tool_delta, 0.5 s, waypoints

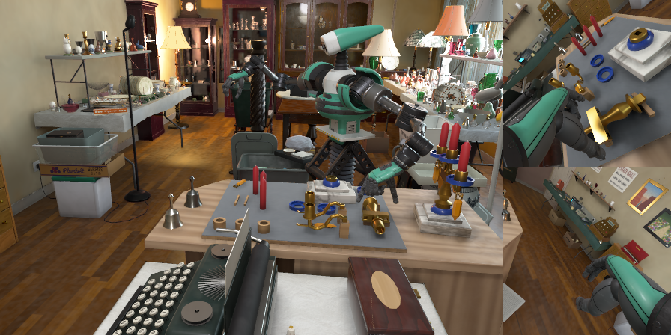R -100 287 2022, -23 96 -12, -86 -26 -43, 40, tips 15 19 124, 24 74 125, 6 74 126, -10 40 65, -21 39 60. L 411 506 1174, 1 100 0, 99 -1 -13, 72, tips 15 12 123, 15 -105 124, 6 -43 75, -10 -40 66, -21 -40 59. Base. Camera 609, 0 32 95, 100 0 0

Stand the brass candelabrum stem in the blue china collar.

R500500500500500500501t500499500i500501500m500501500r500500500l500500500 L500498552502500501498t500498500i500501500m500500500r500500500l500500500 B500500500
